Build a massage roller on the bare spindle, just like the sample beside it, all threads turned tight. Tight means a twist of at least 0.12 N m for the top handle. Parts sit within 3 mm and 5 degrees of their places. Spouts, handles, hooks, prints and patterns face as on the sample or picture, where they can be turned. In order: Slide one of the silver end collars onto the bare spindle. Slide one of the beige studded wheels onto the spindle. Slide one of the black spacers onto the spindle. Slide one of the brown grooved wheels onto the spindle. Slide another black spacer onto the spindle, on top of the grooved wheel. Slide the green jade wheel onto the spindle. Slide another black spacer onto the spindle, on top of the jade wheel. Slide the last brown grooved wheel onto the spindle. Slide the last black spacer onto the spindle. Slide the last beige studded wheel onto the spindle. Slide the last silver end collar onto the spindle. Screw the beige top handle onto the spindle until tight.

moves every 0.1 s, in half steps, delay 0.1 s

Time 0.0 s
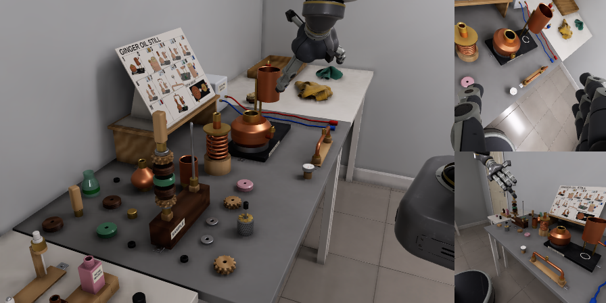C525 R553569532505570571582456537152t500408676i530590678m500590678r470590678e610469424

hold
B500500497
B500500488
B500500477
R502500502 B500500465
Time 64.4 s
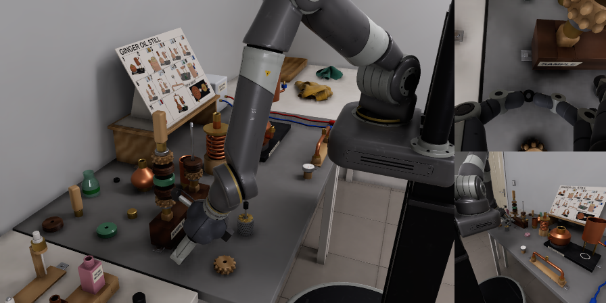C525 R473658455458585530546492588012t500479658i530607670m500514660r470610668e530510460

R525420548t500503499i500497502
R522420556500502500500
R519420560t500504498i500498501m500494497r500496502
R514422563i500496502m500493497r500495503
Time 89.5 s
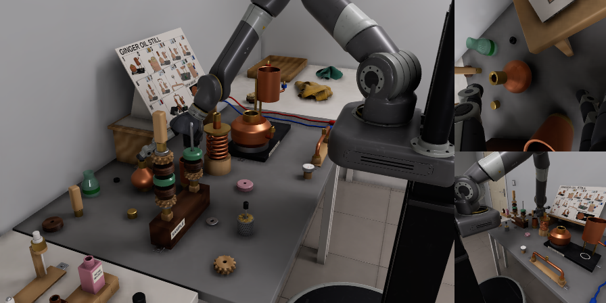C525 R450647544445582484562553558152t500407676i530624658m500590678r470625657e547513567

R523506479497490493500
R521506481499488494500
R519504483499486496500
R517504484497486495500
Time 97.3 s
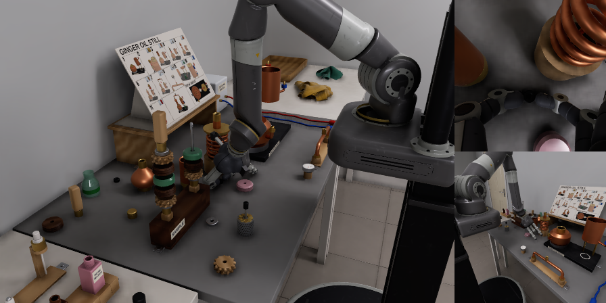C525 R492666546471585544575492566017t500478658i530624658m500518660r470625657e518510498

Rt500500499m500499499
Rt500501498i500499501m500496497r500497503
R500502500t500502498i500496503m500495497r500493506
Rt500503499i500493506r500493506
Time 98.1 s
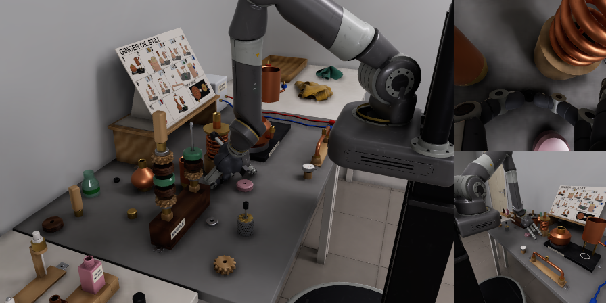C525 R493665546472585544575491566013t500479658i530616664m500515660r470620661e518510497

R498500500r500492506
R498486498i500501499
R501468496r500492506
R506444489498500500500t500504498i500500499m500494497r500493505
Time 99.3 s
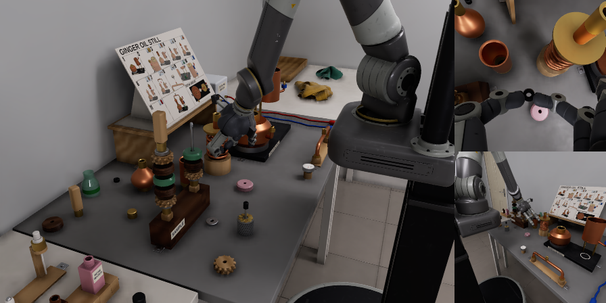C525 R495631537469588536566492575012t500479658i530609669m500514660r470603672e551482485

R478438484500464498500t500506497i500493504r500495503
R476448488500464498500i500495503
R473458490500464500500
R473464492500464500500
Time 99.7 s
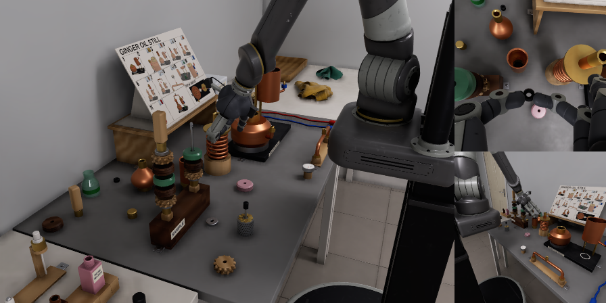C525 R491618533462589527544491590012t500480658i530601674m500514660r470598675e565476484

R474468496500464502500
R475472492500464502500e524488554
R475472494500462502500e518492541
R475474492500462502500e513496534
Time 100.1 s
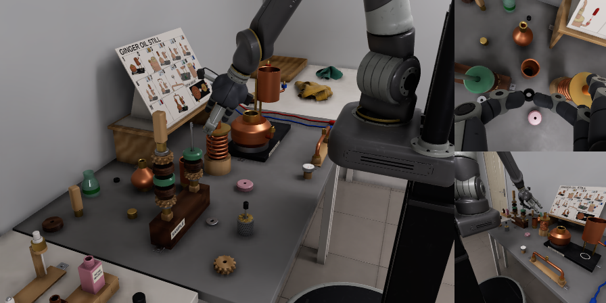C525 R485611531456588516517491598012t500480658i530599675m500514660r470598676e572472495

R477478494500462502500
R479480493498462502500
R481480493498462502500
R483482491500464502500
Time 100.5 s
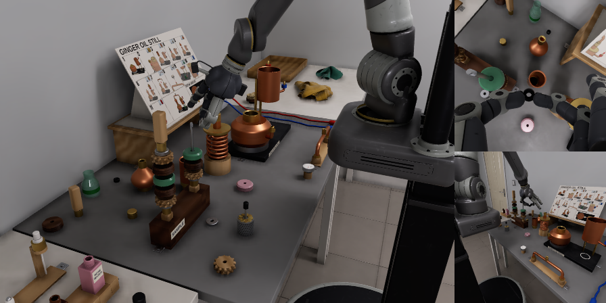C525 R479606529452588502488491599012t500480658i530599675m500514660r470598676e573472502

R487484492500464502500
R489484490497462504500
R491486491498462502500
R493486491498464502500
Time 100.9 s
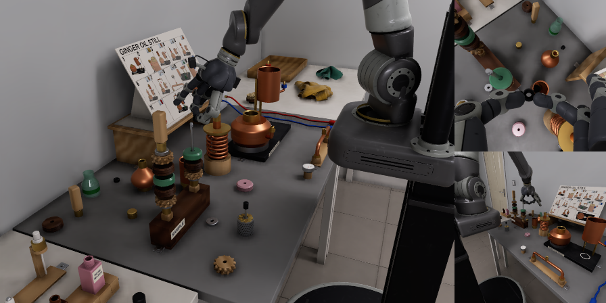C525 R476602526452587487460492591012t500480658i530599675m500514660r470598676e572472504

R498488488498464502500
R500488488498462502500
R500488488498462502500
R500488486498464502500
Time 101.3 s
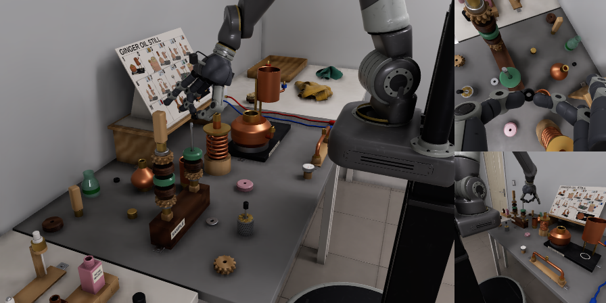C525 R476600524456586475439492578012t500480658i530599675m500514660r470598676e569473506

R501488484498464502500
R500488486500464502500
R500490486500464500500
R498490486498462500500
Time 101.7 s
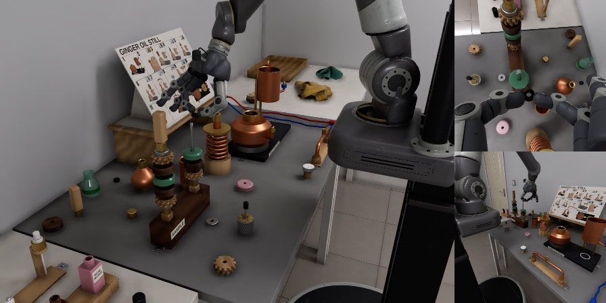C525 R476597520466586462417491555012t500480658i530599675m500514660r470598676e565474508

R496490485498466500500
R496492487498470500500
R497492491498478500500
R497496493500486500500
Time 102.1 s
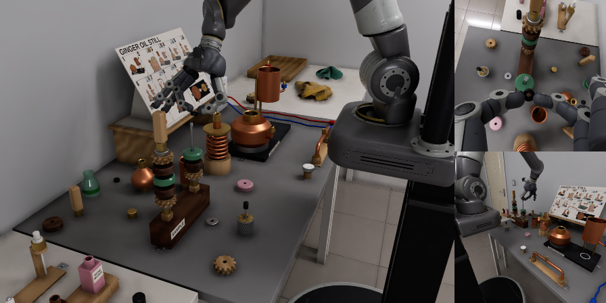C525 R476594516477585453405492531012t500480658i530599675m500514660r470598676e560476509

R497498495500492500500t500505498m500493497
Rt500503498i500501499m500495498r500501499
R500498502i500503498m500496498r500504497
Ri500504497r500506496
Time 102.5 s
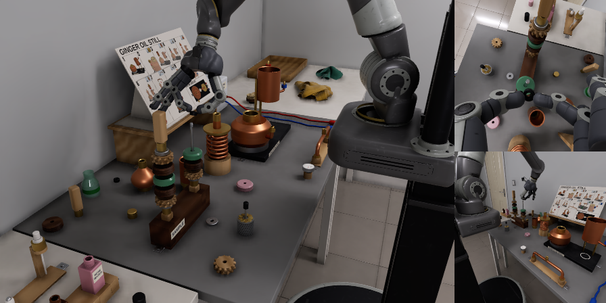C525 R475594515481585452403492524012t500480658i530599675m500515660r470598676e558477510

Ri500505497r500506496
R499502492i500504497r500505497
R496502477
R493506470500498500500
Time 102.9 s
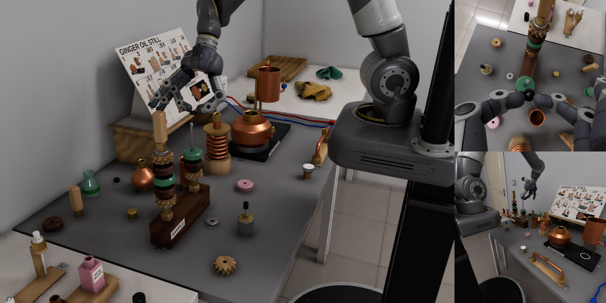C525 R475594515481585451403492524012t500480658i530604671m500515660r470604671e559477509

R494514475t500503499i500502499r500502499
R495518483
R499516494
R502514498
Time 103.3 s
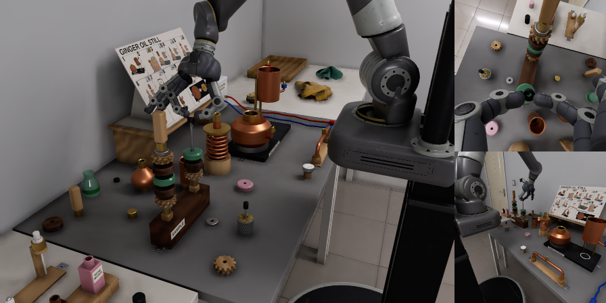C525 R474596510481585451403492523012t500480658i530606670m500515660r470606670e557477508

R500514500
R500526500
R500542500
R500554502
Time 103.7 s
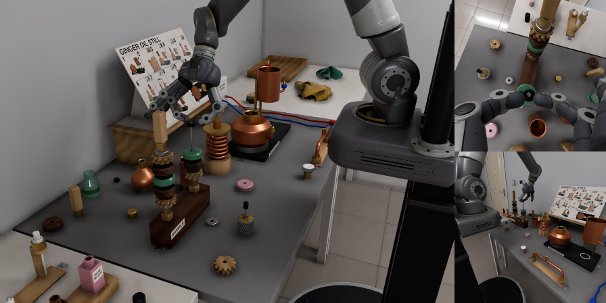C525 R474599509481585451403492523012t500480658i530607670m500515660r470607670e555479509

R500562502
R500556500502500500500
R500540500m500495498
R502524500i500498501m500494497r500498501
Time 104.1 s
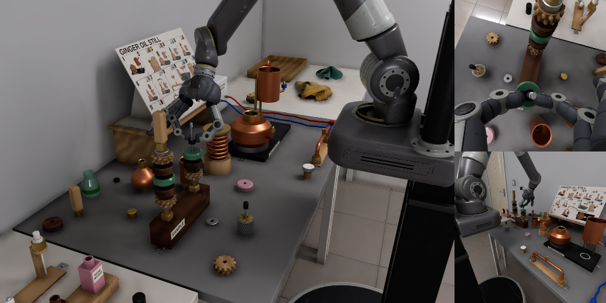C525 R474613509482585452403492523012t500480658i530607670m500515660r470607670e547483510

R502516500i500499501m500496498r500499501
R500508500t500501499m500498499
R500504500t500500499i500501499m500501500r500501499
Rt500498500m500502500
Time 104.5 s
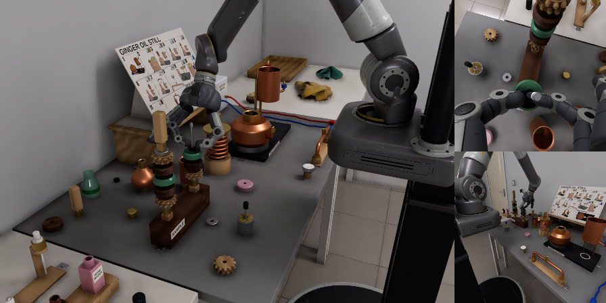C525 R474617509481586452403492523012t500480658i530606670m500515660r470606671e545485511

Rt500497500m500503500
Rt500495500i500506497m500507500r500506497
Rt500497500i500510494r500510494
Ri500512492r500512492
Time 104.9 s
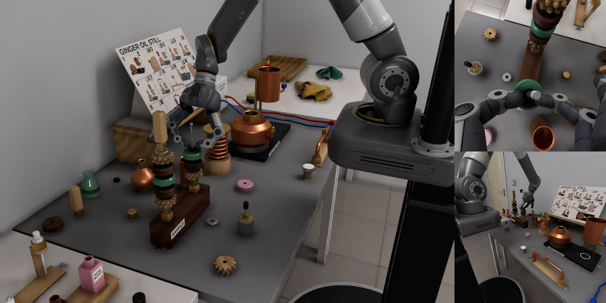C525 R474618509481586452403492523018t500477658i530609669m500518660r470608669e545485511

Ri500510492r500510492
Ri500507494r500508494
Ri500504496
R500496500t500498500m500502500r500503498
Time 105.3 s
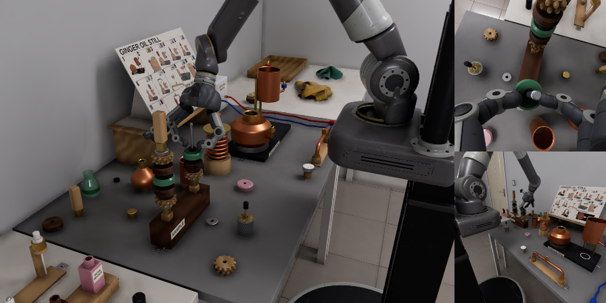C525 R474618509481586452403492523023t500475658i530620661m500522661r470620661e545485511

R500490500
R500488500
R500488500
R500490500
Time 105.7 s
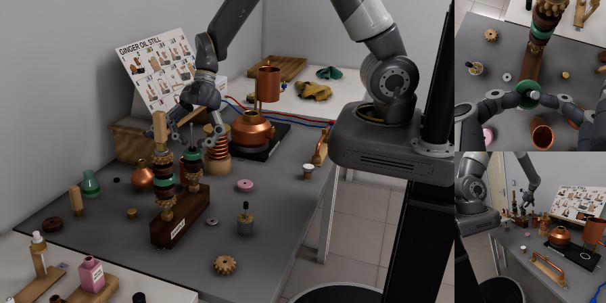C525 R474616509481586452403492523027t500474658i530620661m500524661r470624658e546484511

hold
hold
hold
Rt500497504m500503503
Rt500484514m500519514
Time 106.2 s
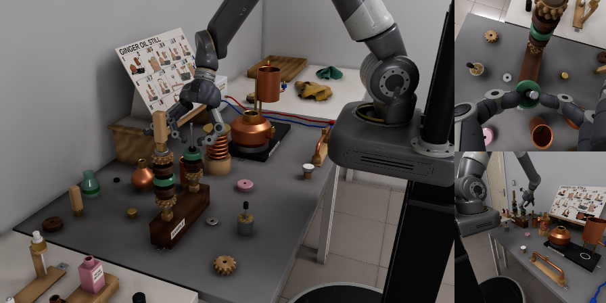C525 R474615509481586452403492523027t500474658i530620661m500524661r470624657e546483511

Rt500461520m500543519
Rt500446515m500554513
Rt500455506m500544503
Rm500525498
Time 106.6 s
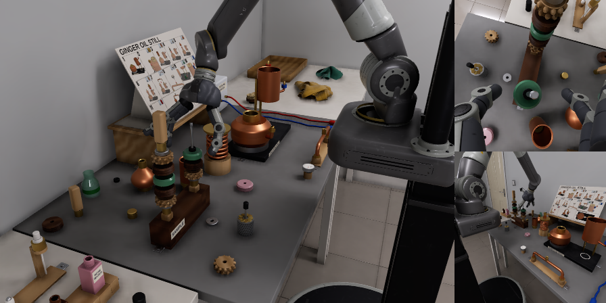C525 R474615509481586452403492523103t500439679i530620661m500565681r470624657e546483511

Rt500485496m500510498
hold
hold
R502500500
